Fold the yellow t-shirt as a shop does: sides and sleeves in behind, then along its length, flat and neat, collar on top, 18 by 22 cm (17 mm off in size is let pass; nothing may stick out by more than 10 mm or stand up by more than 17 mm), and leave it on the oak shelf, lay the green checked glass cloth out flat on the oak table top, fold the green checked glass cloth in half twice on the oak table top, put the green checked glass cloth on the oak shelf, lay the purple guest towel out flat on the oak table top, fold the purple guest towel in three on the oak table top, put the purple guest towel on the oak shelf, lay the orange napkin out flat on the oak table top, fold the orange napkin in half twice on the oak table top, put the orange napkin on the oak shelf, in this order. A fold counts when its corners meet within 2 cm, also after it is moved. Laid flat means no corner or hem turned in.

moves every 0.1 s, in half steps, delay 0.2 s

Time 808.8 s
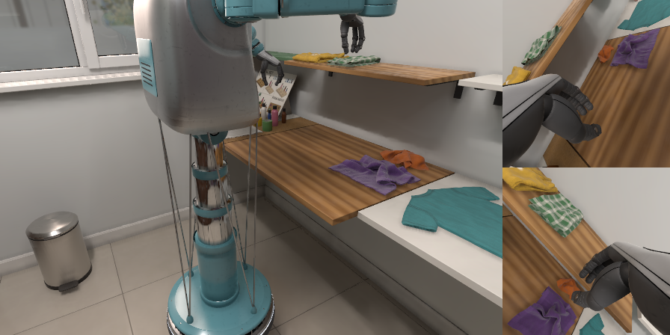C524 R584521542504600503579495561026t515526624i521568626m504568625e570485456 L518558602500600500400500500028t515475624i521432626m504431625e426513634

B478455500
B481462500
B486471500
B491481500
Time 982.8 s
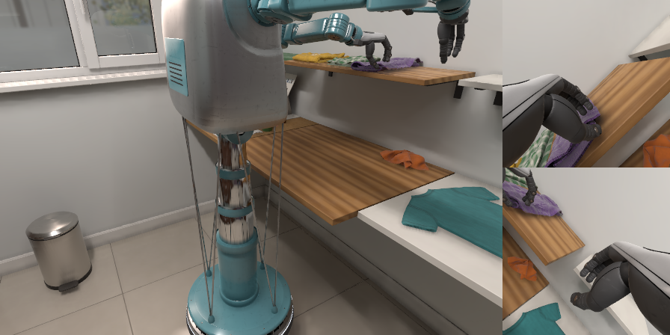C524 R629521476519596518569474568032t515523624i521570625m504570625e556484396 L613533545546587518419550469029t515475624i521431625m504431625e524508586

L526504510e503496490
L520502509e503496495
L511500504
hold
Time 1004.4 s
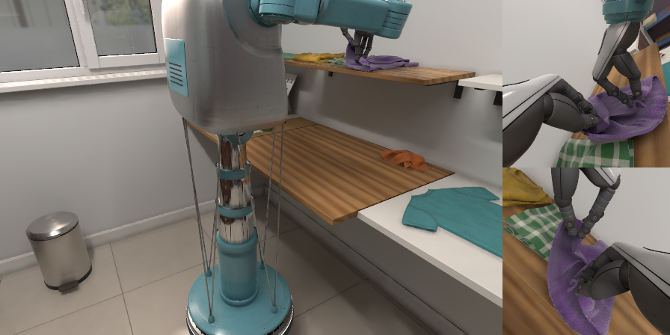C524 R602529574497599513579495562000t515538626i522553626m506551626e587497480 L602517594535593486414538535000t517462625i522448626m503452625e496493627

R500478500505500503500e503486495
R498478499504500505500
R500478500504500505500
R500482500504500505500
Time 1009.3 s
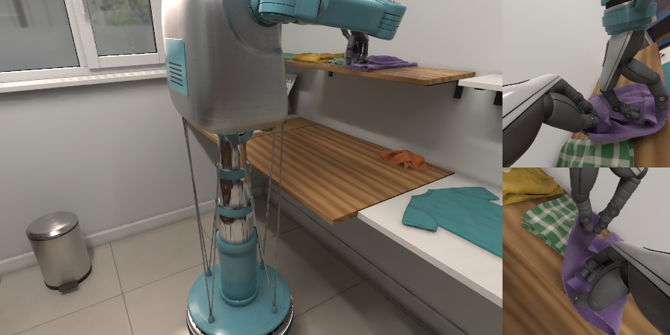C524 R596534575484599506579509561030t515524624i521569625m504569625e586497485 L602517594535593486414538535000t517462625i522448626m503452625e496493627

R513482489498500496500
R520490489496500495500
R524496486496500495500
R528498484494500494500
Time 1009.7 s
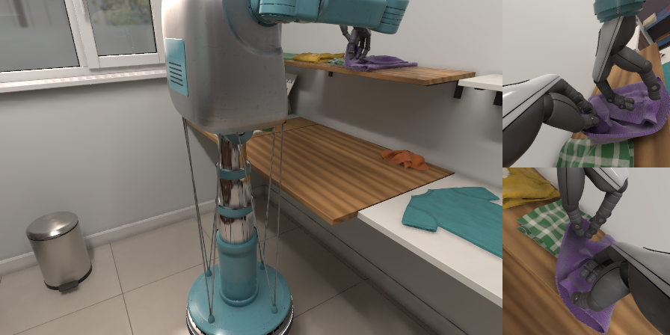C524 R598529573486599505579508561030t515524624i521569625m504569625e586494484 L602517594535593486414538535000t517462625i522448626m503452625e496493627

R528498484495500493500
R528500484495498493500
R526500483495498493500
R525500484494500494500
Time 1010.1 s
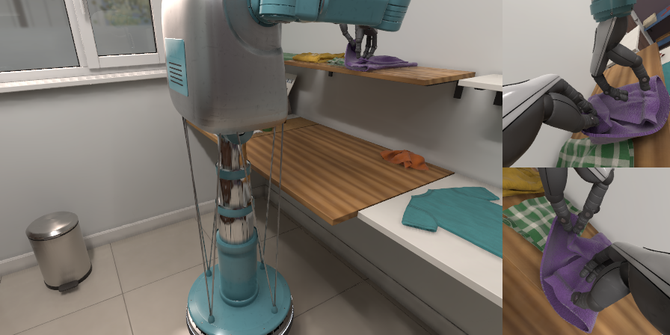C524 R604528570490599501579507561030t515524624i521569625m504569625e587493482 L602517594535593486414538535000t518462625i522448626m503452625e496493627

R524500486496500495500
R520500489498500496500
R514498492498500496500
hold
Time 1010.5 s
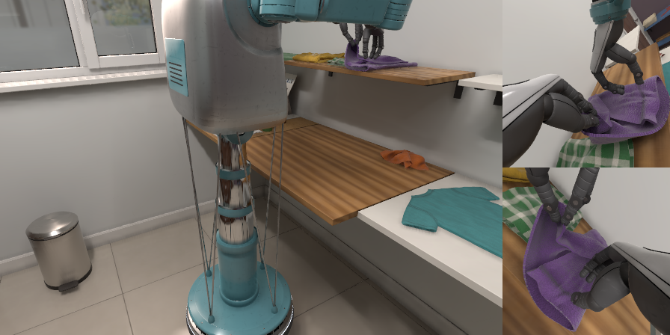C524 R609528566494600498579506561030t515524624i521569625m504569625e588492480 L602517594535593486414538535000t517462625i522448626m503452625e496493627

R500500500
hold
hold
R500502500
R500504500
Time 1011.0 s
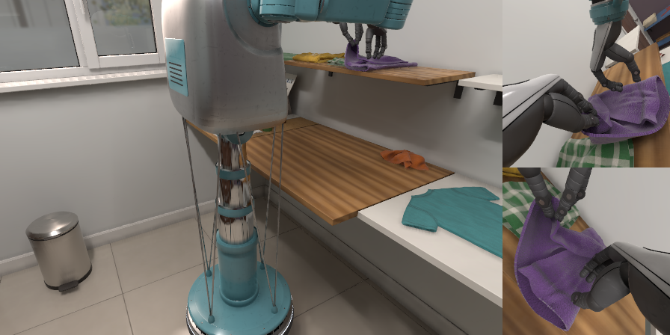C524 R611528565496600496579505561030t515524624i521569625m504569625e588492480 L602517594535593486414538535000t518462625i522448626m503452625e496493627

R500510500
R498514499501500498500
R498518499
R498522499501500498500
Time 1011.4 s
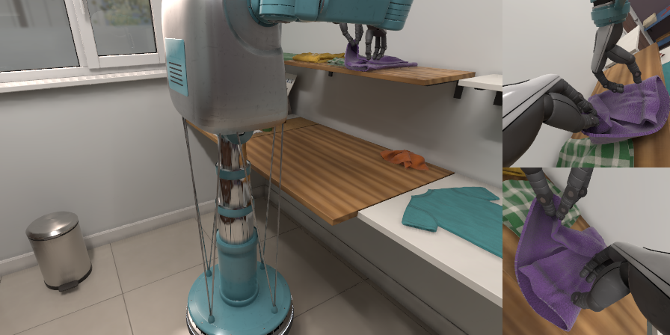C524 R611529565496600497579505561030t515524624i521569625m504569625e588492480 L602517594535593486414538535000t518462625i522448626m503452625e496493627

R500522500
R500522500503500499500
R500520500
R498518499501500498500
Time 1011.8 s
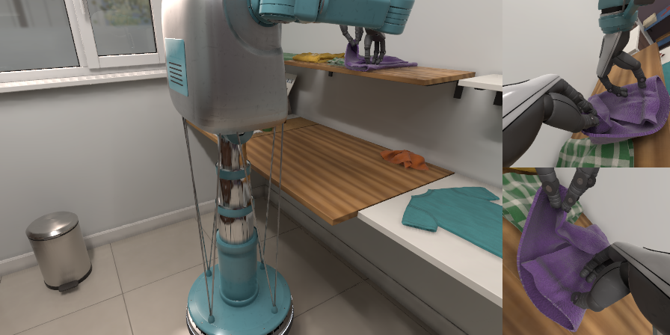C524 R611534565497600498579504561030t515524624i521569625m504569625e588495479 L602517594535593486414538535000t517462625i522448626m503452625e496493627

R500510500
R500508500t500505500i500498500m500499500
Rt501509498i500495499m500498499
Rt501511498i500494499m500497500
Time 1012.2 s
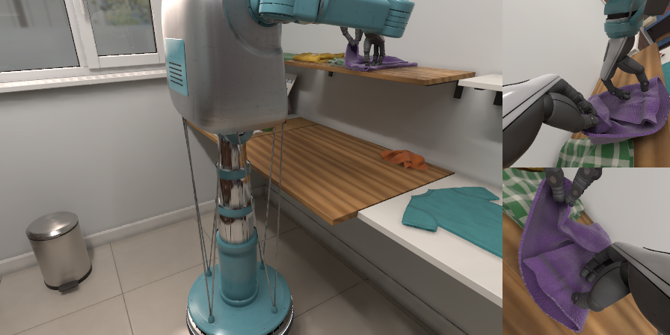C524 R611536565498600499579502561029t515524624i521569625m504569625e588497478 L602517594535593486414538535000t517462625i522448626m503452625e496493627

Rt501506499m500497500
Rt500501500i500498500m500499500
Rm500499500
Rt500497501i500500501
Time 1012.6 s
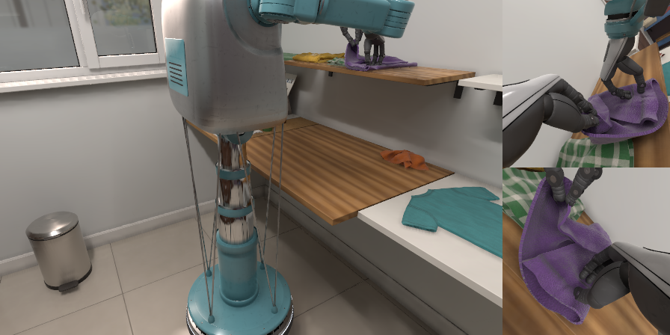C524 R611536565498600499579502561017t516533623i521564625m504566624e588497478 L602517594535593486414538535000t518462625i522448626m503452625e496493627

R499506497i500501501 L500500500500498500500
R500506496t499497501i500501500m500500501 L501500498
R504506493m500499501 L503500495
R508506491 L506500494
R510506487 L507498492502498501500
R510506487 L508498491
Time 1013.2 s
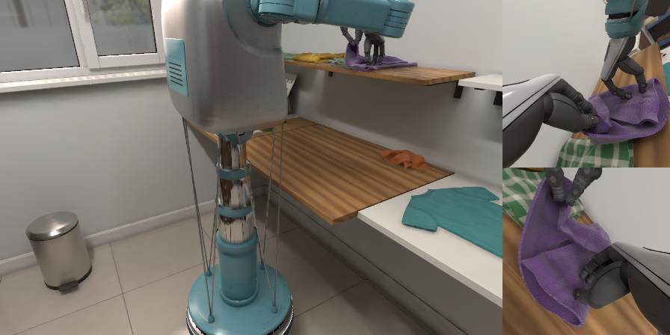C524 R611536565498600499579502561019t516531624i521565625m504566625e588497477 L602517594535593486414538534000t517462625i522448626m503452625e497493627

R510506487t500499500 L508498491500498500500
R511506485 L507500492
R511506485 L507500492500498500500
R510506487 L508500491
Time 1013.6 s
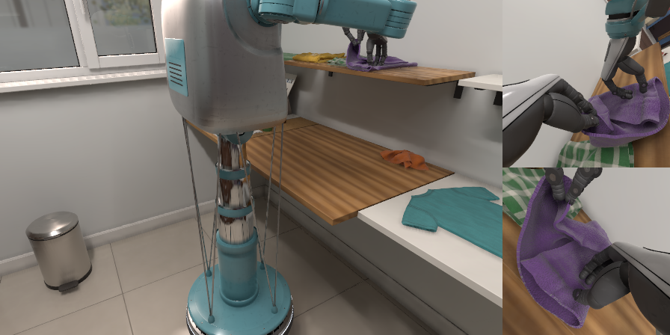C524 R612536563498600499579502562020t515530624i521565625m504564625e588497476 L604517592535593487413537534000t517462625i522448626m503452625e498492626

R510506487 L508500491500498500500
R509504489 L506500494
R505504491 L505500496
R504506493m500501500e502492492
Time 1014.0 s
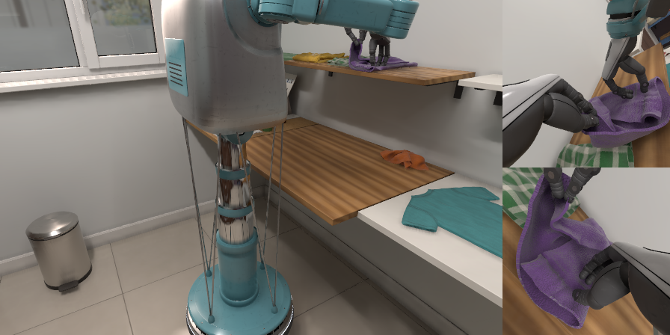C524 R614536561498600499579502561020t516529624i521565625m504564625e589497473 L605517590535593487413537532000t517462625i522448626m503452625e499492625

Re502494497 L501500498
hold
hold
hold
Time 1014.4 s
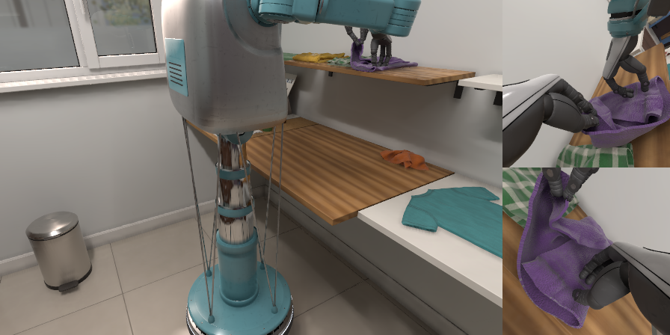C524 R615536560498600499579502561020t516529624i521565625m504565625e589496472 L605517590535593487413537532000t517462625i522448626m503452625e500492625

R502498497
R501488494500500500500 L501498498
R501472489501500498500
R501460487502500497500 L502496497
R500462479502500497500t499496501i500504501m500504501 L501496494500498500500
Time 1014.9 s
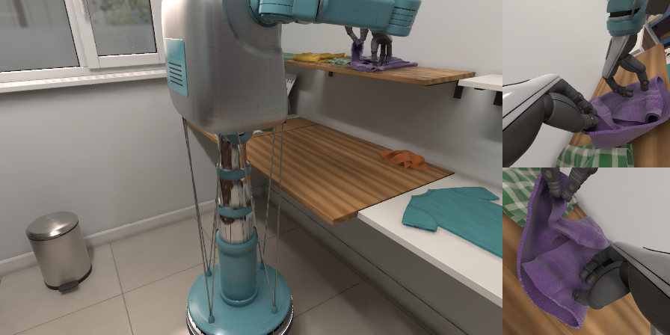C524 R615535559498600499579502561021t516529624i521565625m504565625e589496472 L605517589535593487413537532000t517462625i522448626m503452625e500492625

R502470471502498497500 L501496489500496500500
R504478461504496498500m500503500 L502496485500494500500
R503486454504496498500t500498500 L503494483499492497500
R503490451502496497500 L504496481499492497500
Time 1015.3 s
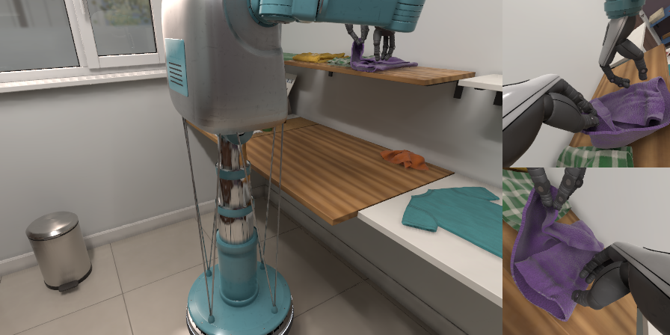C524 R615528555501600500579499562026t515527625i521568626m504568626e590493467 L606516588535593488413537531000t517462625i522448626m503452625e500491625

R502488453502496497500 L501496482500492500500
R503488454502496497500 L503496483500492500500
R504490452504496498500 L503496483500492500500
R503490451504496498500 L503496483500492500500
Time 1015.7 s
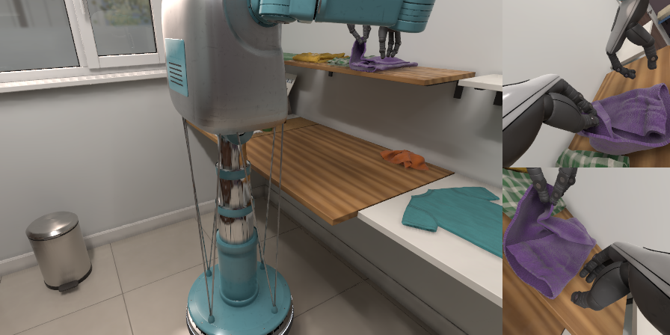C524 R616525545503600503577496564029t515525625i521569626m504569625e590493456 L606515584537592489411538526000t517462625i522448626m503452625e501490624

R503488451502496497500 L502496480501492498500
R502490453502498497500e490488446 L502498476501490498500
R502494453504498498500e487492446 L501502473499488497500e512494491
R503496451504496498500 L501502470499486497500e513500489
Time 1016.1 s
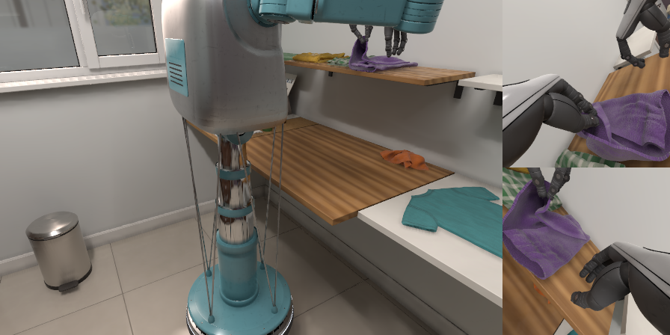C524 R617523534506600505574492566029t515525625i521569626m504569625e589493444 L607514581538592492410539520000t517462625i522448626m503452625e503490623

R503498451503496495500 L501502466499486497500e515508486
R503498451503496495500 L502504464499484497500e520510481
R503498451504496498500 L501504466499484497500
R503498451504498498500 L501504466500484496500
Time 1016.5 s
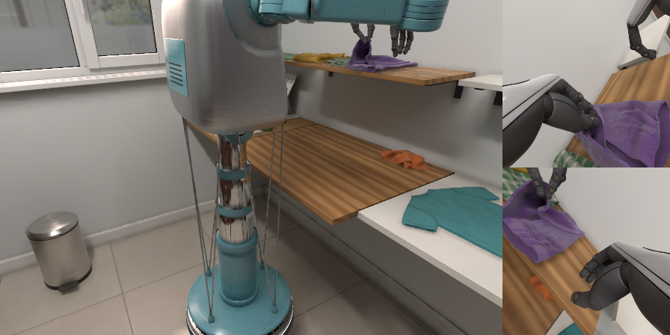C524 R617521524509599508573488568029t515525625i521569626m504569625e585492433 L607514575540591495409541511000t517462625i522448626m503452625e506490620

R503496451505498496500 L504504465500484496500
R503498451504496498500 L504510465500482496500
R505500450502496497500 L503516463502482497500
R505500450502496497500 L501522462502480497500
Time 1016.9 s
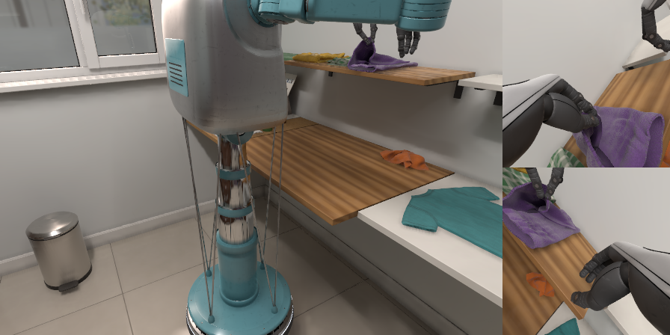C524 R618521514512599511571484569029t515525625i521569626m504569625e580492421 L608515567543590500410543500000t517462625i522448626m503452625e510493616

R505500450504494498500 L504524461500478496500
R507500451503494499500 L504526461500476496500
R508500454501496498500 L503528463501476494500
R509500457502498497500 L504534465501476494500
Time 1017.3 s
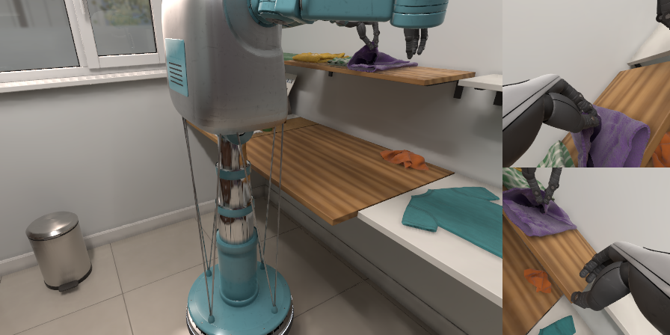C524 R619521503513598514568480571029t515525625i521569626m504569625e573490411 L609519560545589507412546487000t517462625i522448626m503452625e516497608

R507500463504498498500 L503536470502476497500
R506500473 L501528478501482498500e519508458
R505500482 L501518487501488498500
L500508496
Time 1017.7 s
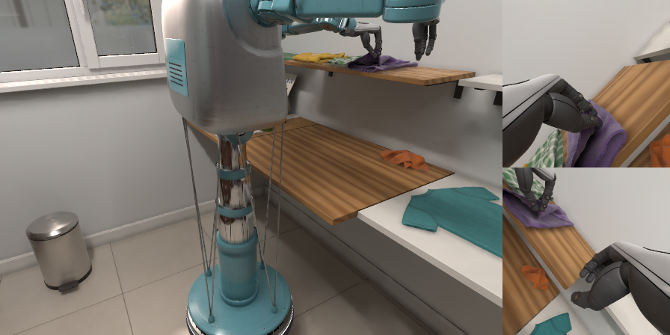C524 R621521494515598516566478572029t515525625i521569626m504569625e566488404 L609526553547587516418549472000t517462625i522448626m503452626e522502597

R501502498 L499504497500498500500
L500500500
hold
hold
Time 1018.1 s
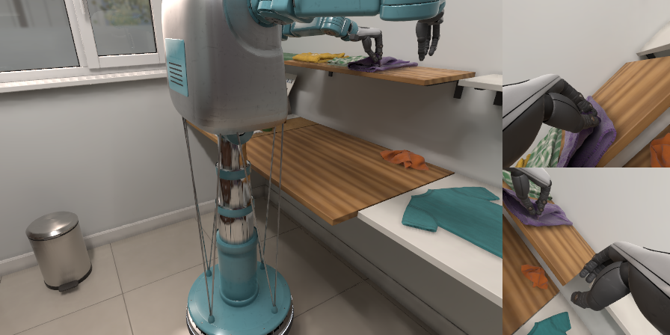C524 R622521492515597517565478572029t515525625i521569626m504569625e565488403 L609528551546587519420550468000t517462625i522448626m503452626e523502593

L500500500
L500504500
L501508498499500502500
L503510495
L502512492499500502500
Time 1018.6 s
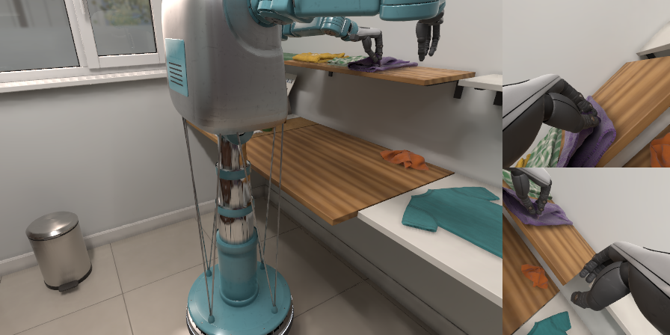C524 R622521492515598517566478572029t515525625i521569626m504569625e565488403 L609529551546587519420550468000t517462625i522448626m503452626e523503593

L502512492498500503500
L501512494
L500512496499500502500
L500508496499500502500
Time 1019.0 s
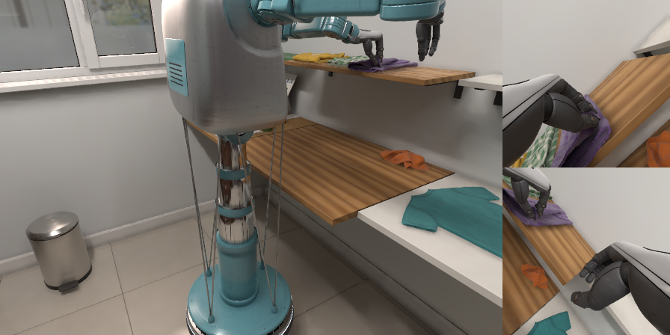C524 R622521492515598517566478572029t515525625i521569626m504569625e565488403 L610531549545588518419548467000t517462625i522448626m503452626e524504592

L501504498
hold
hold
hold
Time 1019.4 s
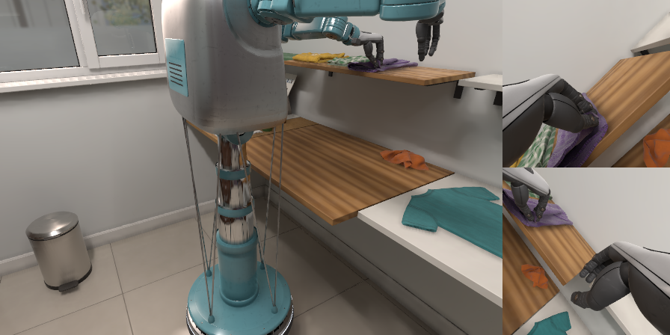C524 R622521492515598517566478572029t515525625i521569626m504569625e565488403 L610533549544588518418547467000t517462625i522448626m503452626e524504591

L498502499498500503500t503463481i496524488m502511494
L495502497499500506500t501482492i498508496m501498498
L495502497498500508500t499505498i499488500m500483501e503490499
L495502497496500507500t498514499i499484499m501481499e503484502
L495502497495500509500t499517500i499483499m501482500e503482502
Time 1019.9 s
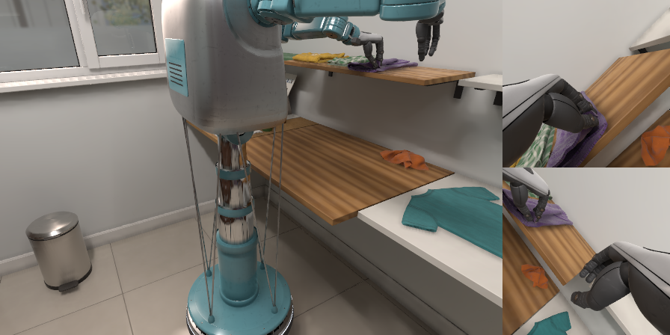C524 R622521492515598517566478572029t515525625i521569626m504569625e565488403 L609533548541590517417544467000t516461625i522447626m503449625e524504591

L495502497497500510500t500512500i500490499m501491499e503486499
L495500497497500510500t500504500i500497500m500497500
L492500498497500510500m500501500
L492500498497500510500e501488503
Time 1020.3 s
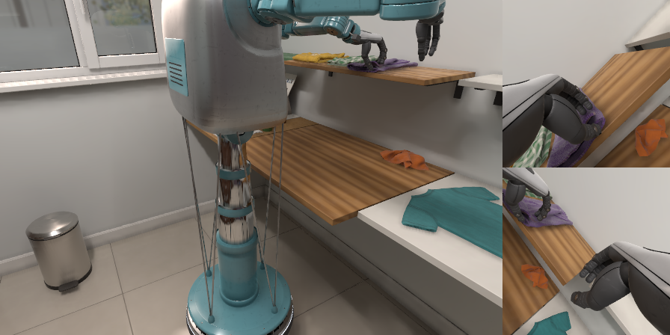C524 R622521492515598517566478572029t515525625i521569626m504569625e565487403 L608534548535593514414538466031t515476624i521430625m504430625e525501591

L495500497497500510500i500501500e504480500
Lt500499500
L498500499499500502500
R500498500
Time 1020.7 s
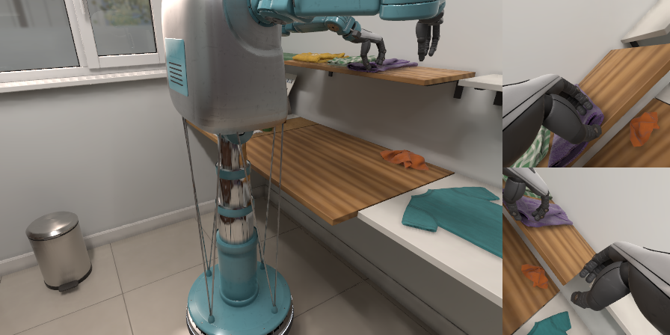C524 R622521492515598517566478572029t515525625i521569626m504569625e565487403 L606534547529595512412531465030t515476624i521431625m504431625e525499591

L500500500
L500500500
L495494497
L487484495
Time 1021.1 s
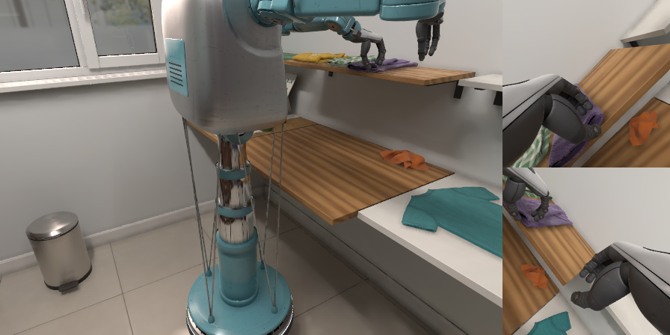C524 R622521492515598517566478572029t515525625i521569626m504569625e565488403 L606534547529595512412531465029t515475624i521431625m504431625e525498591

R501500503 L472472496
R499500506 L461462501
R498500508 L457460510
R499500511501500498500 L457468519499502502500
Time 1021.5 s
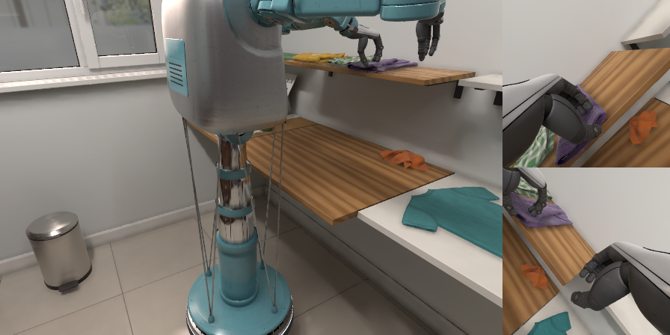C524 R622521492515598517566478572029t515525625i521569626m504569625e565488403 L602529546529595512412531465029t515475624i521431625m504431625e525497592

R501500514501502498500 L457478531e479486545
R502498517501504498500 L459488543501504503500
R501498519 L461494549500506504500
R499498518501502498500 L461496549498506503500
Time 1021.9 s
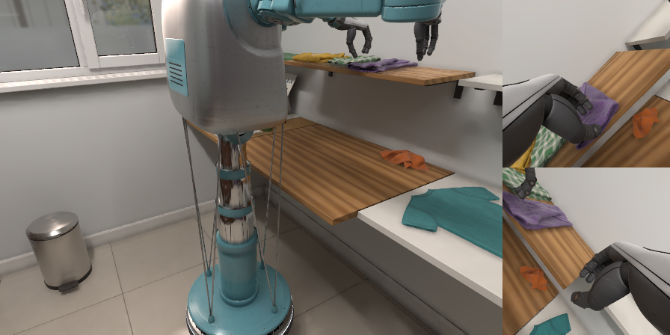C524 R622521495516597517566477571029t515525625i521569626m504569625e566488404 L593523551529595511411531466029t515475624i521431625m504431625e522494600

R500498516501504498500 L459496548498506503500
R500498516501504498500 L458496550501506503500
R501498519501504498500 L460494551501506503500e455490550
R501498519 L461494549498506503500
